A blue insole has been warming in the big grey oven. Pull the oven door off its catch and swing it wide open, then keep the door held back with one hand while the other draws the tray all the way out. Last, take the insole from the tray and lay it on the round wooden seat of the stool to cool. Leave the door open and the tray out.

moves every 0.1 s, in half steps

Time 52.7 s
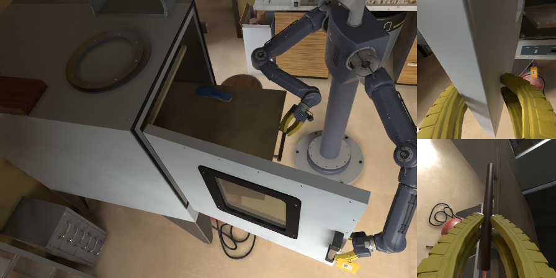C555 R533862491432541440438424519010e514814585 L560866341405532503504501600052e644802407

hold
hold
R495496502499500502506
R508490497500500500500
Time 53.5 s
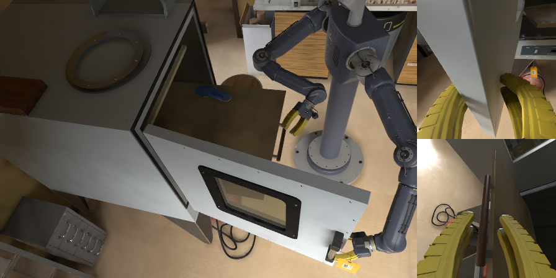C555 R539852489432543441436425519051e516811581 L560866341405532503504501600052e644803407

R484410519493510495539
R458424537488516491500
R439450551484524485500
R429474560481528482500
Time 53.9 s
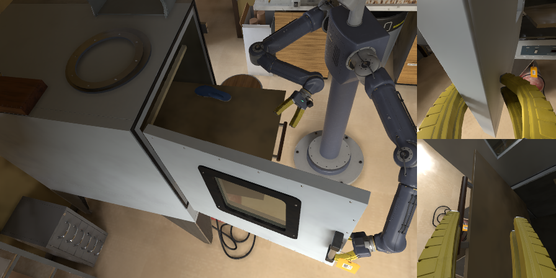C555 R531836496428544446434433533091e511805588 L560866341405532503504501600052e644803407

R428486562481528484500
R428492562482528485500e478522567
R428494564481530482500
R428494564481530482500
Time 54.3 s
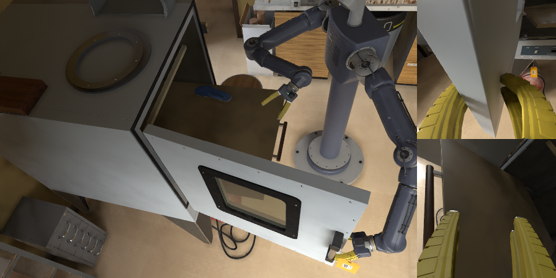C555 R518834508425547454434446552091e506809604 L560866341405532503504501600052e644803407

R430494563482530485500
R432494559482530485500
R432496559482530485500
R434498558482530485500
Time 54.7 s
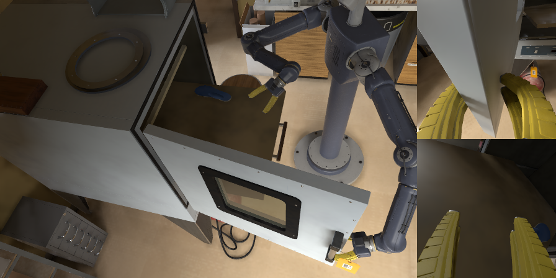C555 R502833521422551464442463573091e503810618 L560866341405532503504501600052e644803407

R436498559482532486500e495512552
R436498559484532487500e496512548
R437498557484532487500
R438498555484532487500
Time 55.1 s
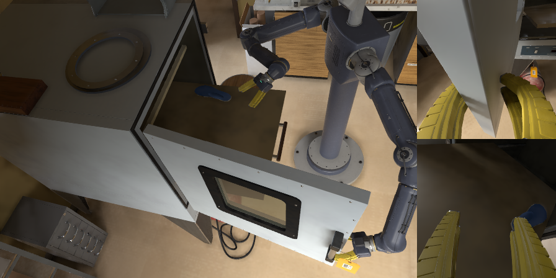C555 R486832536421556477461481590091e502812629 L560866341405532503504501600052e644803407

R440500554484532487500
R440500554485532488500
R442502555485532488500
R443502553485532490500
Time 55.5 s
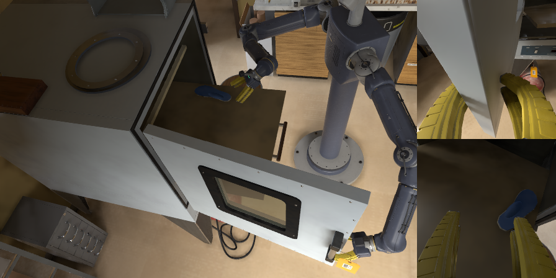C555 R475833546422561488480494598091e502811637 L560866341405532503504501600052e644803407

R443502553485532490500
R444502551485534488500e501500524
R445502552485534488500
R446504550485532490500
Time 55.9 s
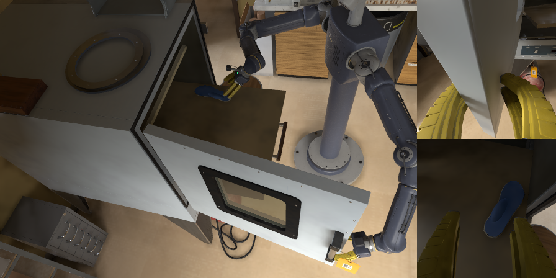C555 R462833557426568500505506600091e502811643 L560866341405532503504501600052e644803407

R445502552485532490500
R445504552485534488500
R446502550485534490500
R450502545487530490500
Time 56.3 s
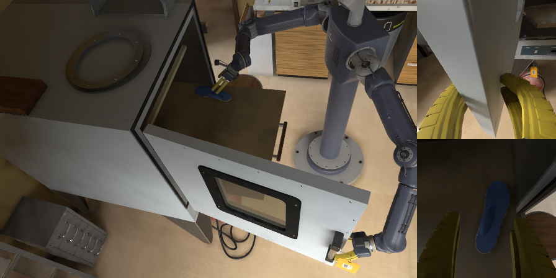C555 R449834570435575510534517592091e502809646 L560866341405532503504501600052e644803407

R459502540490524492500
R469502529491518494500
R479502522493514495500
R487502512
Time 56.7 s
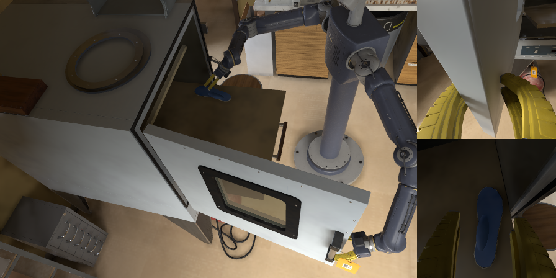C555 R442834576441579514548521585091e502808648 L560866341405532503504501600052e644803407

R494500504500502500500
hold
hold
R496514500503500493500
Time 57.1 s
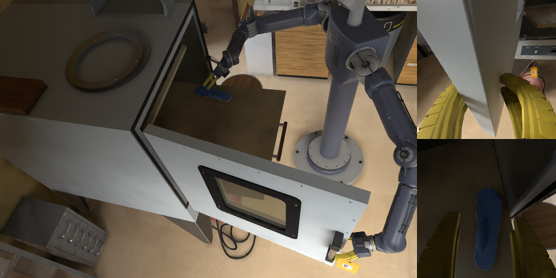C555 R441834577441580515550521584091e502808648 L560866341405532503504501600052e644803407

R489528500506498485500
R486540499508498480500
R485546500509498476500
R486554499509498478500e501520460
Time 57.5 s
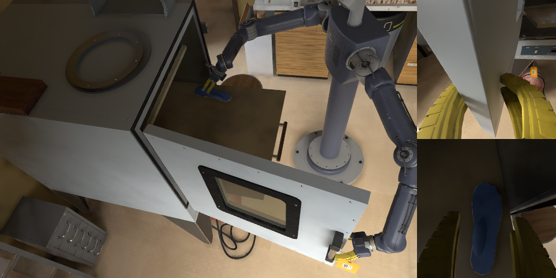C555 R438842577454586519551508586091e502809642 L560866341405532503504501600052e644802407

R487558499507500481500
R494550500504500489500
R497538501501498496462
R499528502
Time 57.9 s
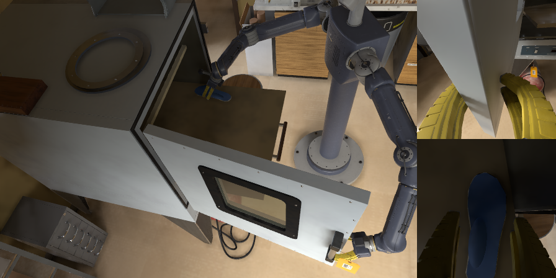C555 R436853577462590522551500586091e503814637 L560866341405532503504501600052e644803407

R499518502
R500510500
hold
hold
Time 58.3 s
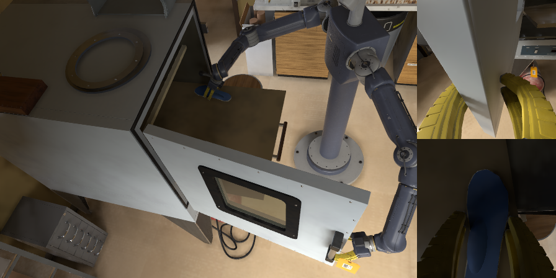C555 R436856577462590522550500586073e503816637 L560866341405532503504501600052e644803407

hold
hold
hold
hold
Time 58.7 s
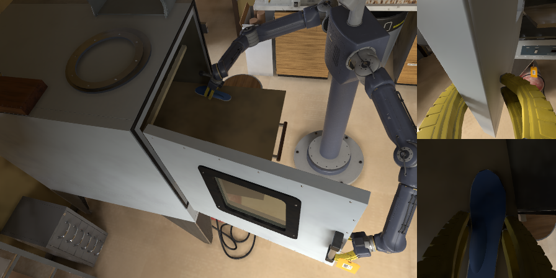C555 R436856577462590522550500586062e503816637 L560866341405532503504501600052e644803407

hold
hold
R503486499
R506470496
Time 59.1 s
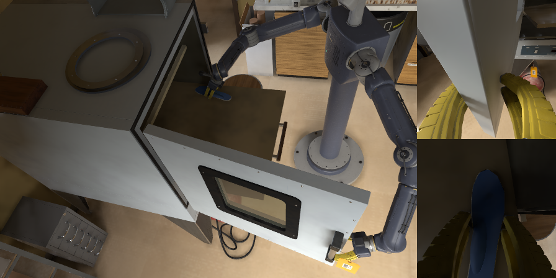C555 R436855577462590522550500586058e503815637 L560866341405532503504501600052e644803407

R517452489500502500500
R532444485
R556446477
R579458473501502498500
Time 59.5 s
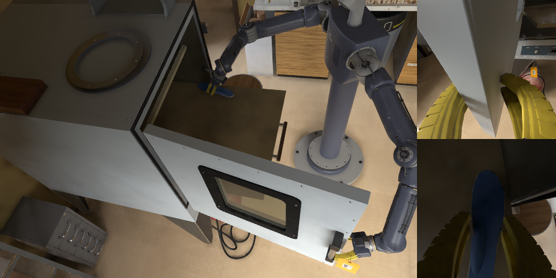C555 R444844573461589522551501586058e502807637 L560866341405532503504501600052e644803407

R594472472
R599484477501504498500
R603490495501506498500
R600492518500506496500e501448530
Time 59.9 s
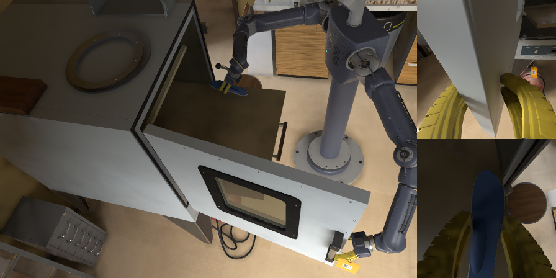C555 R465840569460589523553501585058e501795640 L560866341405532503504501600052e644802407

R591496548500506496500e506456552
R576498570500508496500e508458568
R560498588500510496500e514466580 L497498497
R548500596501510496500e518476586
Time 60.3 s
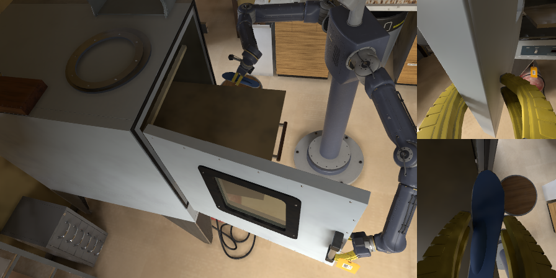C555 R482839583462589524557502582058e503787655 L560866341405532503504501600052e644803407

R538502601501508496500
R530502604501508498500
R526502605501508498500
R526502605501508498500e538500594
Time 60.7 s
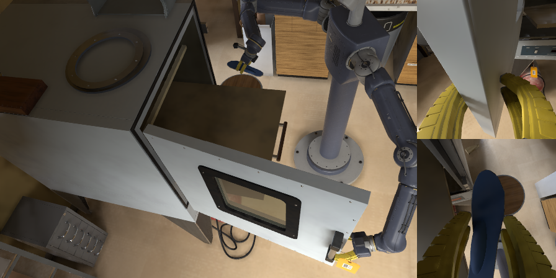C555 R488839602464590526561501579058e509785675 L560866341405532503504501600052e644803407

R526506605503508499500e545508595
R524514604503508499500e550516592
R517530599501508498500
R509548594501508498500
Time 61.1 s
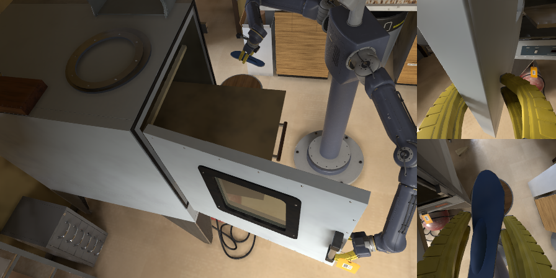C555 R494841624466590528565501576058e520789696 L560866341405532503504501600052e644802407

R500564584500508500500
R493576572500506500500
R487586560502506501500
R482590547
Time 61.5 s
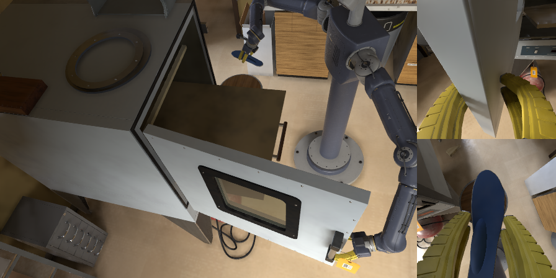C555 R493858643469590531569500572058e530803709 L560866341405532503504501600052e644803407

R477594536499504502500
R475598531
R473600524499502502500e522568504
R473600520499502502500
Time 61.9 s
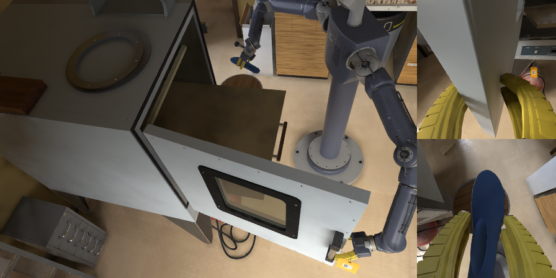C555 R487880650470590532571499570058e535817711 L560866341405532503504501600052e644802407

R472600517499502502500
R470600516499502502500
R469600514499502502500
R471600514499502502500
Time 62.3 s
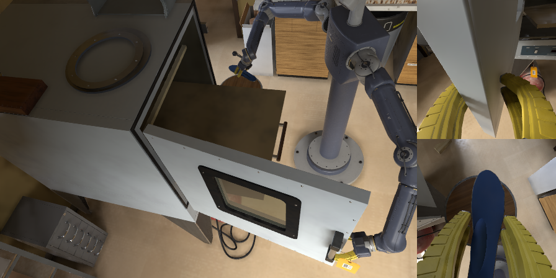C555 R481902654471590533573499568058e537829709 L560866341405532503504501600052e644802407

R471600514499502504500
R471602514497502503500
R473602513497502501500
R476598512
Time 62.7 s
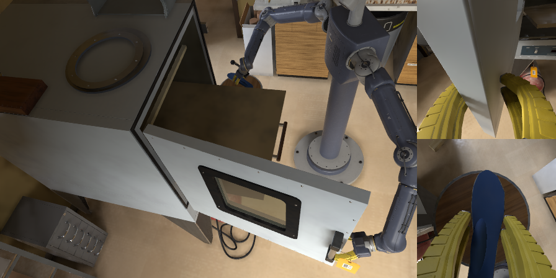C555 R475924658471590533575499567058e538839704 L560866341405532503504501600052e644802407

R480590507499500502500
R485578505
R491562501499500502500
R496546499
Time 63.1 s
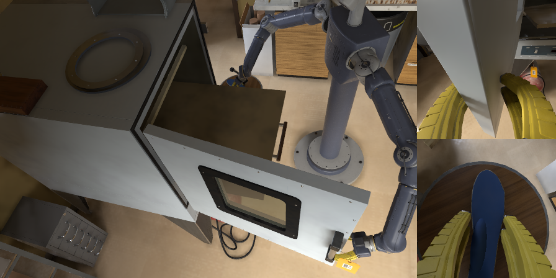C555 R472941659471590533575499566058e538848698 L560866341405532503504501600052e644802407

R499532497
R499520497
R499510497
hold
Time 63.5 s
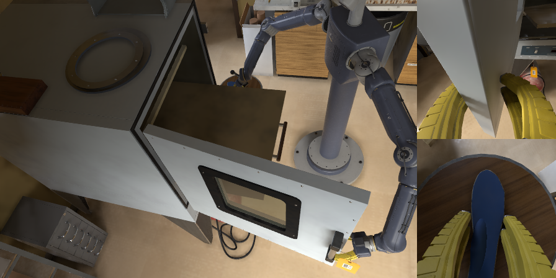C555 R472946659471590533575500566058e538850696 L560866341405532503504501600052e644802407

hold
hold
R499500502500502500527 L495498496503488497529
hold
R500500500
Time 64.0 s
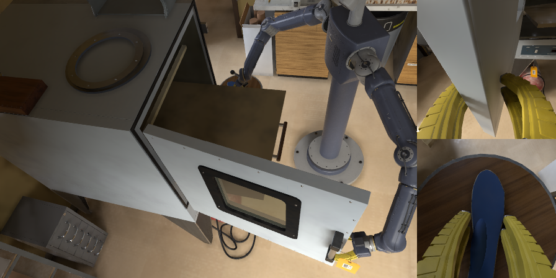C555 R472946659471590533575500566058e538850696 L560866341406533503504501600052e645802407

L497498497
hold
hold
L500502500500498500500
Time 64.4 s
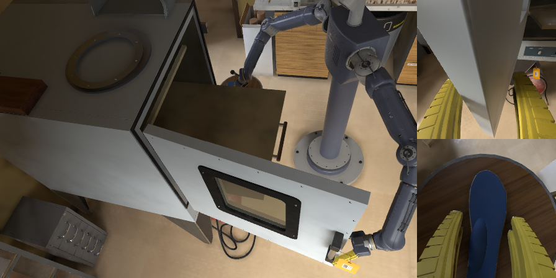C555 R472946659471590533575500566085e538850696 L559865340406533499499500600091e646801407

hold
R500494500 L510502497
R500482500 L524500494
R500464500 L542500491
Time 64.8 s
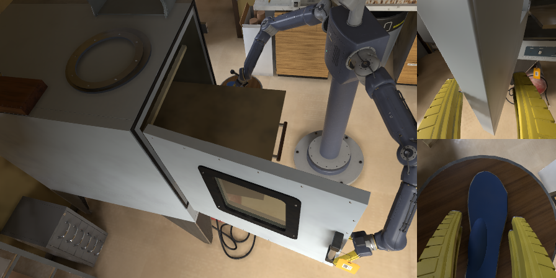C555 R472945659471590533575500566086e538850696 L561866340406533499499500600091e647801407

R500450500 L558500488
R500438500 L577500496
R500426500 L587498515
R500418500e494454526 L584498533
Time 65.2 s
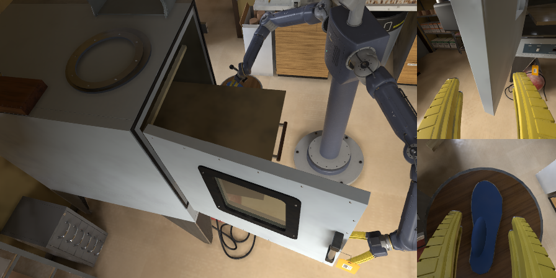C555 R472931659471590533575500566086e538843701 L577865339406533499499500600091e655797408

R500414500 L565500543
R500422500 L543500543
R500434500 L529500535
R500450500 L517500522
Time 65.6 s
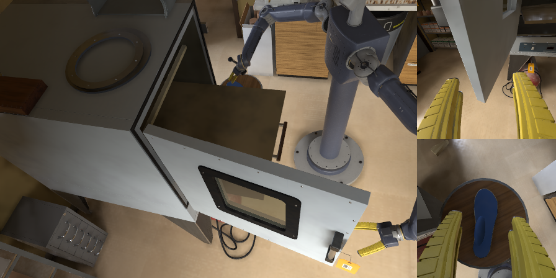C555 R472916659470590533575501566086e537834706 L588865347406533498498500600091e666790411

R497464501
R500480500
R500492500500500500500 L500500500
hold
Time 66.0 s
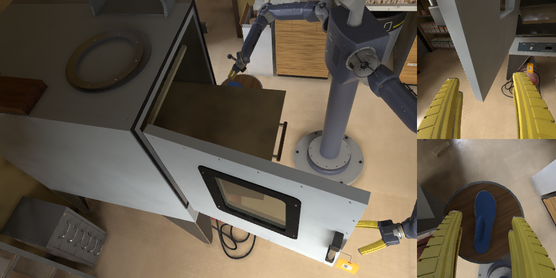C555 R472909659471590533575500566086e537832707 L589865349406533499499500600091e667789412

hold
hold
hold
hold
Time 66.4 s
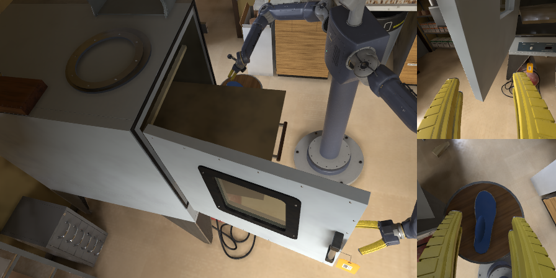C555 R472909659471590533575500566086e537832707 L589865349406533499499500600091e667789412

hold
hold
hold
hold
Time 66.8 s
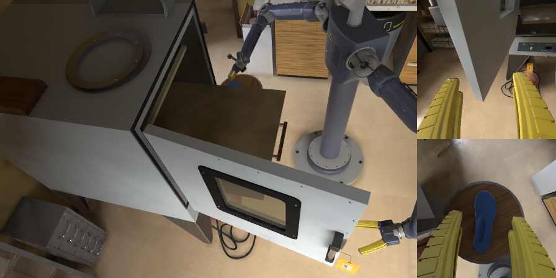C555 R472909659471590533575500566086e537832707 L589865349406533499499500600091e667789412

done
